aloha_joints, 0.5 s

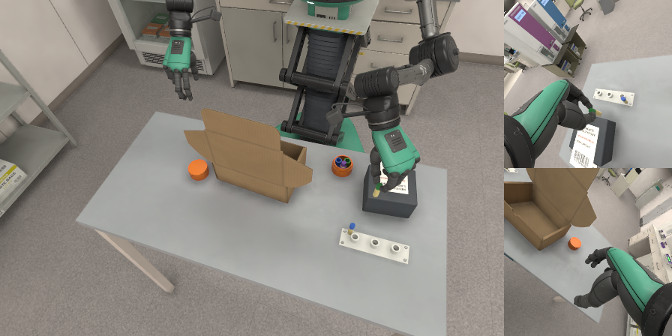R joints 27 64 -19 122 55 -71 24, 485 -263 167, 0 0 -100, 97 25 0, 73, tips 15 2 125, 24 91 125, 6 91 125, -10 40 66, -22 39 59. L joints 48 28 -25 88 5 -99 61, 611 311 148, 1 1 -100, -66 -75 -1, 1, tips 16 -36 124, 16 -58 125, 7 -45 63, -10 -43 56, -22 -42 51. Torso joints 247. Base. Camera 1054 270 747, -50 -33 -80, -43 90 -9
[0.839, 0.482, -0.444, 1.531, 0.087, -1.728, 1.071, 0.01, 0.016, -0.036, 0.124, 0.016, -0.058, 0.125, 0.007, -0.045, 0.063, -0.010, -0.043, 0.056, -0.022, -0.042, 0.051, 0.474, 1.114, -0.339, 2.122, 0.967, -1.236, 0.420, 0.76, 0.015, 0.002, 0.125, 0.024, 0.091, 0.125, 0.006, 0.091, 0.125, -0.010, 0.040, 0.066, -0.022, 0.039, 0.059, 0.247, 0.000, 0.000, 0.000]

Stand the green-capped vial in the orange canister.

[0.622, 0.501, -0.495, 1.930, 0.041, -1.945, 1.229, 0.00, 0.016, -0.046, 0.121, 0.018, -0.048, 0.122, 0.007, -0.045, 0.063, -0.010, -0.043, 0.056, -0.021, -0.042, 0.051, 0.475, 1.114, -0.339, 2.123, 0.966, -1.237, 0.420, 0.76, 0.015, 0.003, 0.125, 0.024, 0.091, 0.125, 0.006, 0.091, 0.125, -0.010, 0.040, 0.066, -0.021, 0.039, 0.059, 0.246, 0.000, 0.000, 0.000]
